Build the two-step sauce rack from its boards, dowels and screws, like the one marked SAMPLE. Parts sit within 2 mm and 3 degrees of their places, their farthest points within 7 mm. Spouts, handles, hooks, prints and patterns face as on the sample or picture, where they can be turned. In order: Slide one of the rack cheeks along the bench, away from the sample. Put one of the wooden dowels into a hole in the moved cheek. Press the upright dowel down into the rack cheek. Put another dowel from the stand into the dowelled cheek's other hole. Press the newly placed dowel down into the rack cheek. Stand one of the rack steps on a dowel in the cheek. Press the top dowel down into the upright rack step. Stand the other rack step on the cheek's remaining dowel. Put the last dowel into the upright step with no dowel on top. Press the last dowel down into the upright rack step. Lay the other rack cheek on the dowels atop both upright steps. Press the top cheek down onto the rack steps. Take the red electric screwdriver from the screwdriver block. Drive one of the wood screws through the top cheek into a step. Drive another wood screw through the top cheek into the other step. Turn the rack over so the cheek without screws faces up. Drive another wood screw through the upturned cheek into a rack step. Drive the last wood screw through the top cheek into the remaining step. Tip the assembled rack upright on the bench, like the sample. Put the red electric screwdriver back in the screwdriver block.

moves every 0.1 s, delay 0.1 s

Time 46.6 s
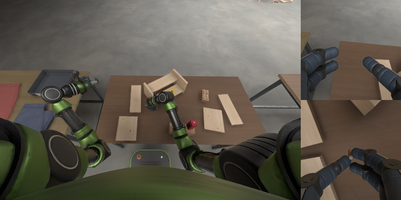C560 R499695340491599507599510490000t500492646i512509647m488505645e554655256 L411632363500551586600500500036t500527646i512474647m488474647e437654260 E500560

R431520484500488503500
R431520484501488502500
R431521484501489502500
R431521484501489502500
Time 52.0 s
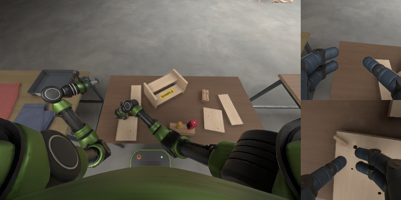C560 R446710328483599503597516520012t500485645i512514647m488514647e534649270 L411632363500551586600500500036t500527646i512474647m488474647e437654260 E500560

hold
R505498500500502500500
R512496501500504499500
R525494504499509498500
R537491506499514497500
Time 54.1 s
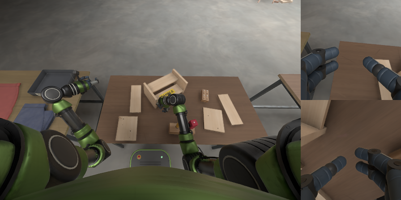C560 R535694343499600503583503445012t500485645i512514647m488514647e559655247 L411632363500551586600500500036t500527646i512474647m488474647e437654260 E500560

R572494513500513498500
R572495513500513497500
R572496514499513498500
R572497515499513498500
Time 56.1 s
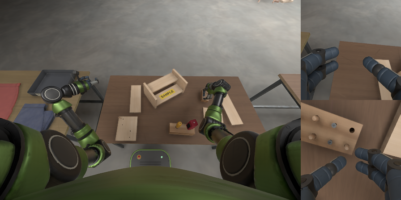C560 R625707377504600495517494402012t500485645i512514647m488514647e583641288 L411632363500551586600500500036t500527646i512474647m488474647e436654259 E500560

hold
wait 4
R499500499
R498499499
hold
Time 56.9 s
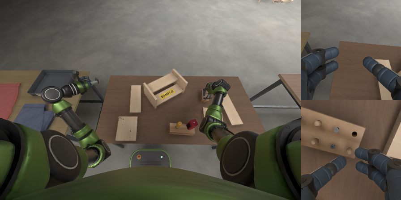C560 R626708378504600495516494401012t500485645i512514647m488514647e584641289 L411632363500551586600500500036t500527646i512474647m488474647e436654259 E500560

hold
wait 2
R500500500
R500501500
R500502500500501500500
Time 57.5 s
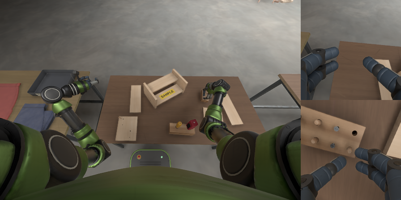C560 R625708378504600495516494401012t500485645i512514647m488514647e584641289 L411632363500551586600500500036t500527646i512474647m488474647e436654259 E500560

R500504499
R500506499
R500508499
R500510499
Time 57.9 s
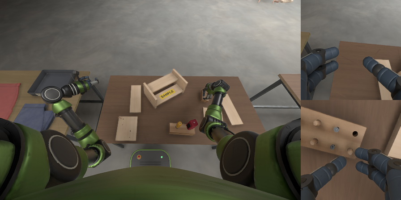C560 R626710378504600495515494401012t500485645i512514647m488514647e584640289 L411632363500551586600500500036t500527646i512474647m488474647e436654259 E500560

R500510499
R499509499
R499506499
R499504499
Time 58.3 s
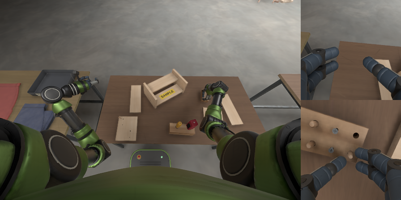C560 R625713378504600495515494401012t500485645i512514647m488514647e584640290 L411632363500551586600500500036t500527646i512474647m488474647e436654259 E500560

hold
hold
hold
Rt500505500i500494500m500495500
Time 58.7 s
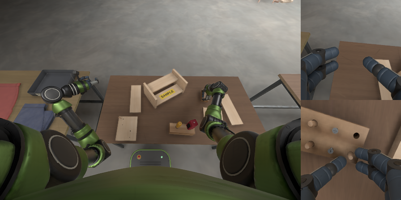C560 R625713378504600495515494401012t500485645i512514647m488514647e584640290 L411632363500551586600500500036t500527646i512474647m488474647e436654259 E500560

hold
R500499499t500505500i500494500m500495500
Rt500505500i500494500m500494500
Rt500501500i500499499m500495500
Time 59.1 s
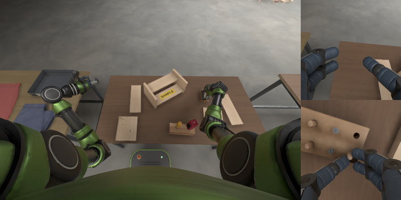C560 R625713378504600495515494401001t500490646i512509648m488507647e584640290 L411632363500551586600500500036t500527646i512474647m488474647e436654259 E500560

Rt500502499i500497498m500499499
Ri500496498m500500499
Rt500504498i500494498m500499499
R500498499t500504499
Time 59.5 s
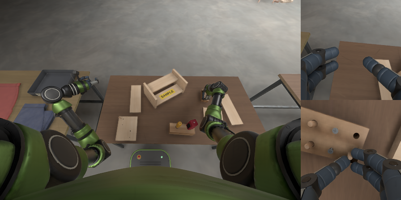C560 R625714378504600495515494401000t500491645i512509647m488506646e584640290 L411632363500551586600500500036t500527646i512474647m488474647e436654259 E500560

R500496499
R500493499i500495499
R500490499
R499486499
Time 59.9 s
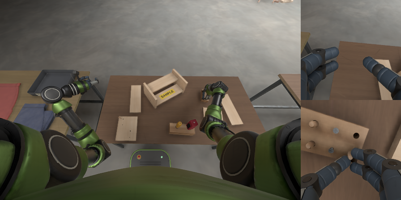C560 R626712378504600495515494401000t500491645i512509648m488505646e584640289 L411632363500551586600500500036t500527646i512474647m488474647e436654259 E500560

R499482499
R500480499
R500481499
R500485499
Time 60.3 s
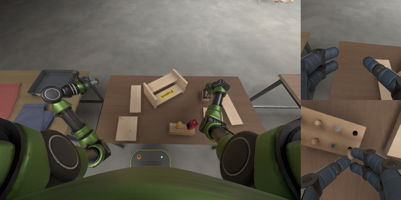C560 R626706378504600495515494401000t500491645i512509648m488505646e583641289 L411632363500551586600500500036t500527646i512474647m488474647e436654259 E500560

hold
hold
hold
hold
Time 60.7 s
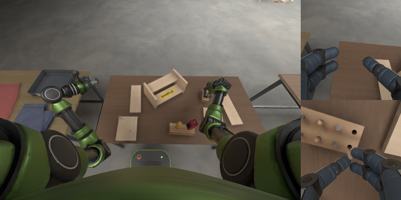C560 R626705378504600495515494401000t500491645i512509648m488505646e583641288 L411632363500551586600500500036t500527646i512474647m488474647e436654259 E500560

R495497498500499500500
R488495497500497500500
R474491496500493500500
R461488494501490500500
R447484492501486500500
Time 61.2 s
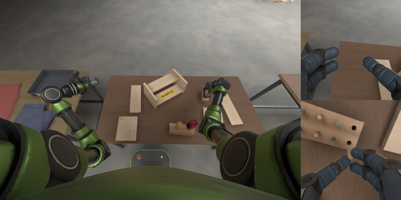C560 R619703377504600495521494402000t500491645i512509648m488505646e580643286 L411632363500551586600500500036t500527646i512474647m488474647e436654259 E500560

R439481489501484500500
R434480488501482500500
R432480486500481500500
R432480484500480500500
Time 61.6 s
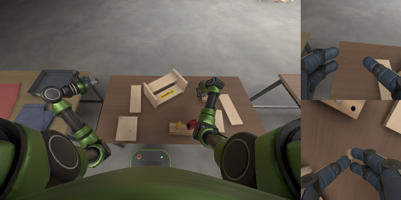C560 R603698375505600497536495407000t500491645i512509648m488505646e572648279 L411632363500551586600500500036t500527646i512474647m488474647e437654259 E500560

R432480482500480501500
R432481480501479501500
R433483478501479501500
R433485475500478500500
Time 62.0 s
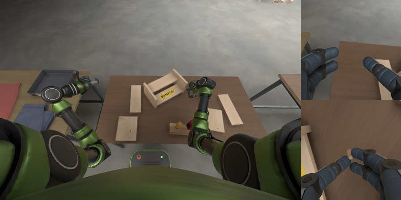C560 R579691369506600499558496418000t500491645i512509648m488505646e565651272 L411632363500551586600500500036t500527646i512474647m488474647e437654259 E500560

R434487473500478500500
R434489471500478500500
R435492469500478500500
R435495468500478500500
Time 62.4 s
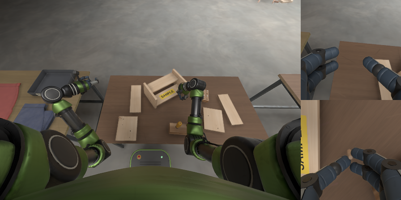C560 R558687361507600501575496434000t500491645i512509648m488505646e560653265 L411632363500551586600500500036t500527646i512474647m488474647e437654260 E500560

R435498467500479500500
R435502468500479501500
R435505469500480501500
R435508470500481500500
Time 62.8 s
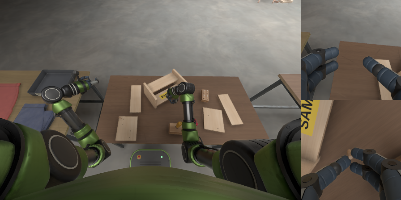C560 R540687352507600503587495451000t500491645i512509648m488505646e557654258 L411632363500551586600500500036t500527646i512474647m488474647e437654260 E500560

R434510472500482500500
R434512473500482500500
R434514475500483500500
R434515477500483500500t500502499i500494497
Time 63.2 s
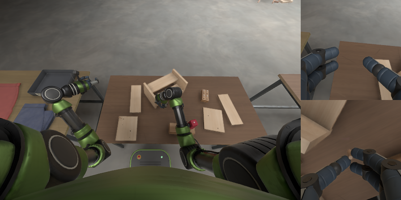C560 R519691344507600504595495469000t500491645i512509648m488505646e555655255 L411632363500551586600500500036t500527646i512474647m488474647e437654260 E500560

R433516479500484500500
R433517481500485500500
R432518483500486501500
R432519484500486501500
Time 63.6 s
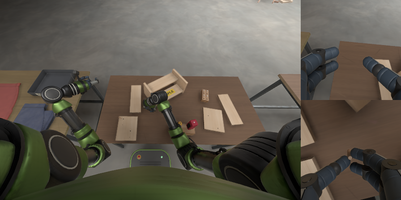C560 R496697337507600505599494488000t500491646i512508647m488505646e551654258 L411632363500551586600500500036t500527646i512474647m488474647e437654260 E500560

R432519485500486501500
R432519486500487500500
R432520486500487500500
R432520487500487500500
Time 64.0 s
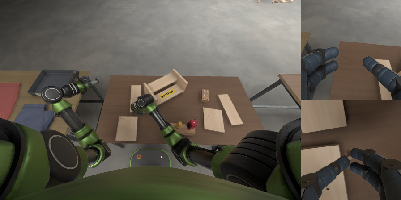C560 R474703333507600506600493502000t500491646i512508647m488505646e543652264 L411632363500551586600500500036t500527646i512474647m488474647e437654260 E500560

R433520488500488500500
R438518489499489501500
R445516490499490501500
R457512492500492501500
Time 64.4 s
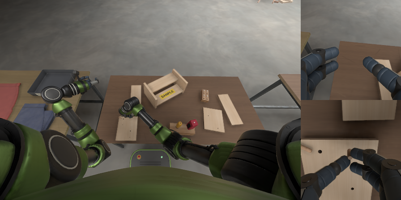C560 R454709330506600506599493515000t500491646i512508647m488505646e532648270 L411632363500551586600500500036t500527646i512474647m488474647e437654260 E500560

R470508494500494500500
R483504496
hold
hold
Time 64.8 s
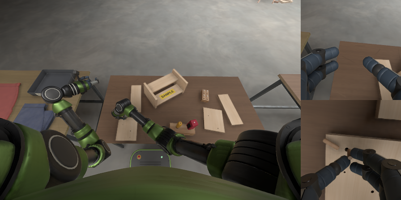C560 R446711329506600507598492520000t500491646i512508647m488505646e526645273 L412632363500551586600500500036t500527646i512474647m488474647e437654260 E500560

hold
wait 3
R502500499
hold
hold
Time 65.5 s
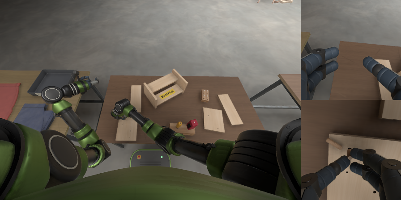C560 R446712329506600507598493520000t500491646i512508647m488505646e526645273 L412632363500551586600500500036t500527646i512474647m488474647e437654260 E500560

R502499499
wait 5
R501500499
R500501499
hold
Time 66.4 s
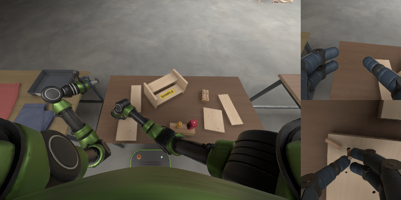C560 R446712328506600507598493520000t500491646i512508647m488505646e526645273 L412632363500551586600500500036t500527646i512474647m488474647e437654260 E500560

R500501500
R501501499
R501502499
R501502498
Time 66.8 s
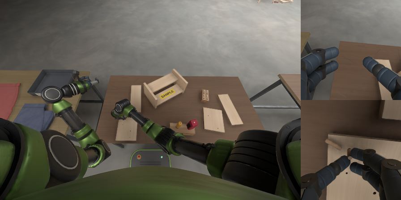C560 R446713329506600507598493520000t500491646i512508647m488505646e526645273 L412632363500551586600500500036t500527646i512474647m488474647e437654260 E500560

R501503498
R501503498
R501504498
R501504499
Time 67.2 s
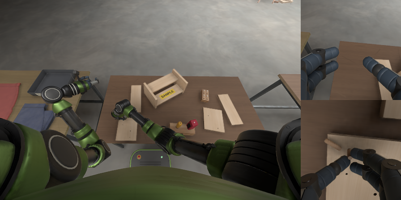C560 R446714328506600507598493520000t500491646i512508647m488505646e526645273 L412632363500551586600500500036t500527646i512474647m488474647e437654260 E500560

R501504499
hold
Ri500497499
Rt500501500i500499500
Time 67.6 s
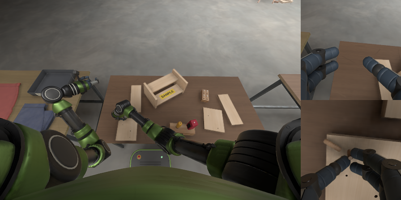C560 R446715328506600507598493520000t500491645i512509647m488505646e526645273 L411632363500551586600500500036t500527646i512474647m488474647e437654260 E500560

Rt500499500i500501500m500501500
Rt500497500i500502500m500503500
Rt500496500i500503499m500504500
R501500499t500495500i500504499m500505500
Ri500505500m500506501
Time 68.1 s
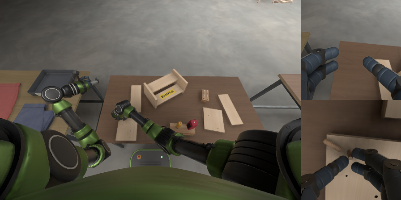C560 R446715328506600507598493520008t500486646i512512647m488509646e526645273 L412632363500551586600500500036t500527646i512474647m488474647e437654260 E500560

Ri500503500m500505501
Rm500504501
hold
R501498499
R501494499
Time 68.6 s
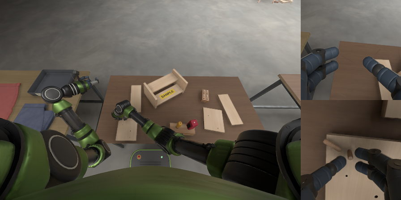C560 R446715328506600507598493520012t500484646i512514647m488514647e526645273 L412632363500551586600500500036t500527646i512474647m488474647e437654260 E500560

R501488499
R501484499
R501483499
R501487499
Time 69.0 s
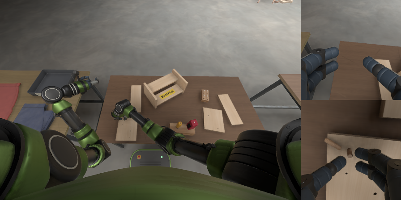C560 R446712328506600507598493520012t500484646i512514647m488514647e526645272 L412632363500551586600500500036t500527646i512474647m488474647e437654260 E500560

hold
hold
hold
hold
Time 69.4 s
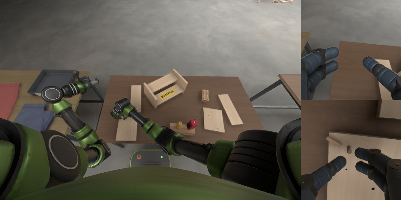C560 R446709328506600507598493520012t500484646i512514647m488514647e526645272 L412632363500551586600500500036t500527646i512474647m488474647e437654260 E500560

hold
R502499500
R503499501
R505500503
R507500504
R508501504
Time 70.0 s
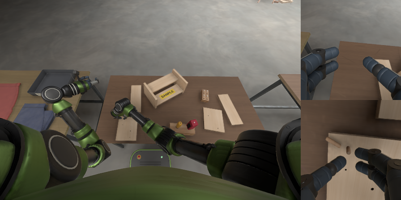C560 R447709329506600507598493520012t500484646i512514647m488514647e527645273 L412632363500551586600500500036t500527646i512474647m488474647e437654260 E500560

R508501504
R507503503
R505505502
R503508501
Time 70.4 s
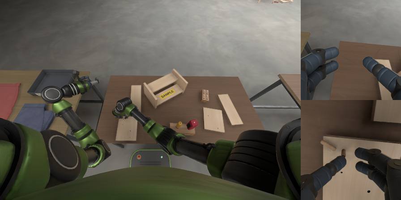C560 R449710330506600507598493520012t500484646i512514647m488514647e528646273 L411632363500551586600500500036t500527646i512474647m488474647e437654260 E500560

R502510500
R501512499
R502514499
R502516499500500500500
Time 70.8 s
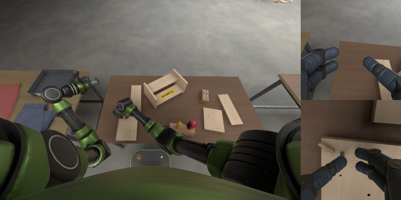C560 R449713331505600507598493520010t500487644i512514647m488514647e527645274 L411632363500551586600500500036t500527646i512474647m488474647e437654260 E500560

R503517500
R504516500t500496502
R505515500t500494503
Rt500493504
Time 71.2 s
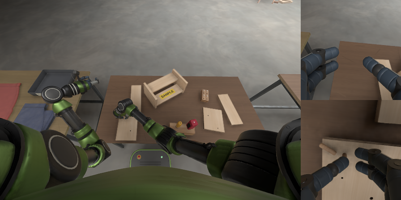C560 R448714332504600506598495520008t500489643i512514647m488514647e527645275 L411632364500551586600500500036t500527646i512474647m488474647e437654261 E500560

Rt500492505
Rt500491505
Rt500489505
Rt500488505
hold
Rt500487506
Rt500486506
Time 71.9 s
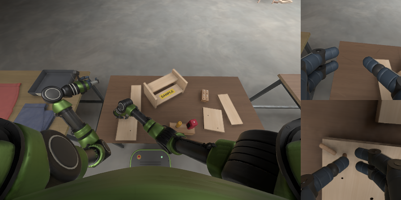C560 R448714332504600506598495520009t500488644i512514647m488514647e526645275 L411632364500551586600500500036t500527646i512474647m488474647e437654261 E500560

R505513500t500485506
R505509500t500485506
R505503500t500484506
R504494500t500484506
R503486499t500485505
R501483499t500487503
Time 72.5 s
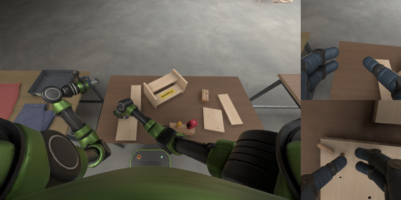C560 R449713331505600506598494520021t500475650i512514647m488514647e527645273 L411632363500552586600500500036t500527646i512474647m488474647e437654260 E500560

R500480499t500505498
Rt500511496
R501492498t500511496
hold
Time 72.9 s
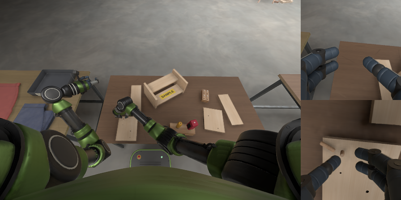C560 R450708331506600506598493520016t500480647i512514647m488514647e528646273 L412632363500551586600500500036t500527646i512474647m488474647e437654260 E500560

hold
hold
hold
B501500500
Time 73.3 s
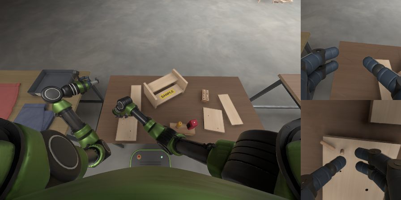C560 R449708331506600506598493520013t500484646i512514647m488514647e528646273 L411632363500551586600500500036t500527646i512474647m488474647e437654260 E500560

B508500499
B520499498
B529498497
B529498497
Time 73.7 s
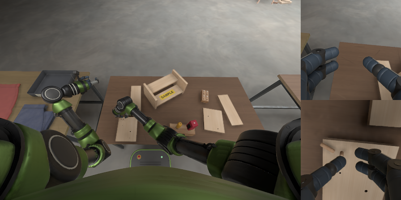C560 R450707332506600507598493520013t500484646i512514647m488514647e528646278 L412632364500551586600500500036t500527646i512474647m488474647e437654265 E500560

B520499498
hold
hold
hold
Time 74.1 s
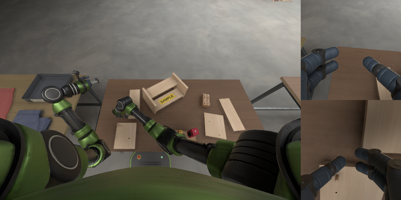C561 R449708329506600506598493520013t500484646i512514647m488514647e528646269 L411633361500552586600500500036t500527646i512474647m488474647e437653256 E500560

hold
hold
hold
hold
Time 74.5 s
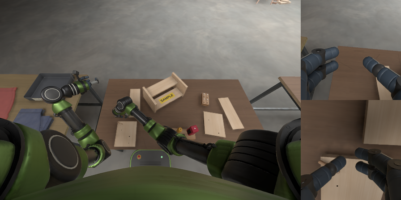C560 R450708331506600507598493520013t500484646i512514647m488514647e528646274 L412632364500551586600500500036t500527646i512474647m488474647e437654261 E500560

hold
hold
hold
hold
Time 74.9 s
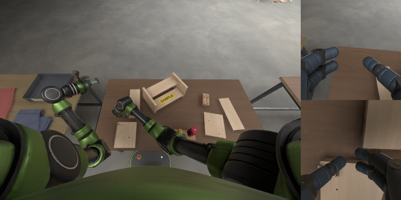C560 R449708331506600507598493520013t500484646i512514647m488514647e528646273 L411632363500551586600500500036t500527646i512474647m488474647e437654260 E500560

hold
hold
hold
R506496499500501500500
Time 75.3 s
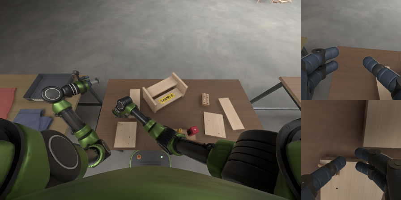C560 R450708331506600506598493520013t500484646i512514647m488514647e528646273 L412632363500551586600500500036t500527646i512474647m488474647e437654260 E500560

R512493498500503500500
R525486499500506500500
R538481501500510500500
R551474502501513499500
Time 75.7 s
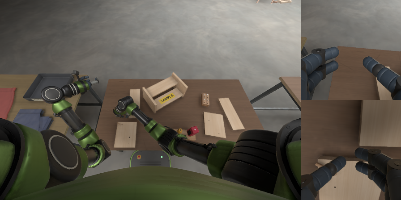C560 R455705331506600506599493515013t500484646i512514647m488514647e532648270 L412632363500551586600500500036t500527646i512474647m488474647e437654260 E500560

R559470503500515499500
R564467503500516499500
R566467503500517499500
R567467503500517498500
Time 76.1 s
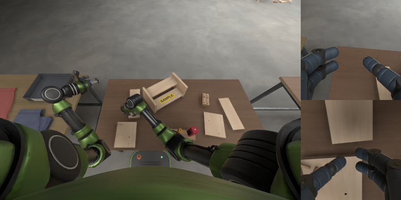C560 R471696332507600505600493501013t500484645i512514647m488514647e543652264 L411632363500551586600500500036t500527646i512474647m488474647e437654260 E500560

R568468503500517498500
R569469504499518498500
R570471504499518499500
R570472505499518499500
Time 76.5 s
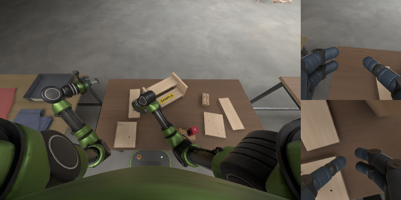C560 R492687333509600504598492482013t500484645i512514647m488514647e551654258 L411632363501551586600500500036t500527646i512474647m488474647e437654260 E500560

R571474506500518499500
R571475507500518499500
R572477508500518499500
R572479509500518499500
